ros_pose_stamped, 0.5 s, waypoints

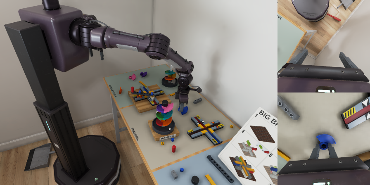R 390 -569 21, 0 0 -100, -85 -53 0, 28. L 460 219 131, 0 0 -100, 0 100 0, 110. Base. Camera -476 -886 797, 65 48 -59, 58 -81 -2
right_pose: {position: {x: 0.3895, y: -0.5692, z: 0.0209}, orientation: {x: -0.874, y: 0.486, z: 0.002, w: 0.001}}
right_gripper: {position: 0.0282}
left_pose: {position: {x: 0.4600, y: 0.2187, z: 0.1312}, orientation: {x: 0.001, y: -1.000, z: 0.000, w: 0.001}}
left_gripper: {position: 0.1100}
base: {forward: 0.0000, left: 0.0000, turn_left: 0.000}

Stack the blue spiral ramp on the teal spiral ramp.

right_pose: {position: {x: 0.3901, y: -0.5689, z: 0.0474}, orientation: {x: -0.874, y: 0.486, z: 0.003, w: 0.001}}
right_gripper: {position: 0.0226}
